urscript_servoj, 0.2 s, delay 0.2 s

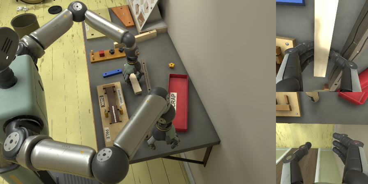R joints 115 42 -112 94 -83 18 140, 562 -270 161, 0 2 -100, 100 -1 0, 60, tips 0 -39 145, 23 38 147, 0 38 147, -23 38 147. L joints 106 32 -125 87 -65 14 -38, 591 250 31, 0 1 -100, 100 -2 0, 34, tips 0 25 144, 23 -26 146, 0 -26 146, -23 -26 146. Torso joints 727. Base. Camera 340 -758 1132, 17 63 -76, 95 -31 -5
servoj([2.0039, 0.7311, -1.9478, 1.6383, -1.4554, 0.3225, 2.4462]) # right
rq_move(134) # right
set_thumb([0.000, -0.039, 0.145]) # right
set_index([0.023, 0.038, 0.147]) # right
set_middle([0.000, 0.038, 0.147]) # right
set_ring([-0.023, 0.038, 0.147]) # right
servoj([1.8573, 0.5659, -2.1884, 1.5158, -1.1294, 0.2509, -0.6583]) # left
rq_move(187) # left
set_thumb([0.000, 0.025, 0.144]) # left
set_index([0.023, -0.026, 0.146]) # left
set_middle([0.000, -0.026, 0.146]) # left
set_ring([-0.023, -0.026, 0.146]) # left
set_torso([0.727])
set_base([0.000, 0.000, 0.0000])

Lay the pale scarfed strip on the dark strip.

servoj([2.0041, 0.7324, -1.9478, 1.6392, -1.4552, 0.3222, 2.4460]) # right
rq_move(133) # right
set_thumb([0.000, -0.040, 0.145]) # right
servoj([1.9950, 0.5570, -2.0829, 1.6653, -1.2684, 0.3178, -0.5354]) # left
rq_move(216) # left
set_thumb([0.000, -0.002, 0.133]) # left
set_index([0.023, -0.009, 0.141]) # left
set_middle([0.000, -0.009, 0.141]) # left
set_ring([-0.023, -0.009, 0.141]) # left
set_base([0.000, 0.000, -0.0002])
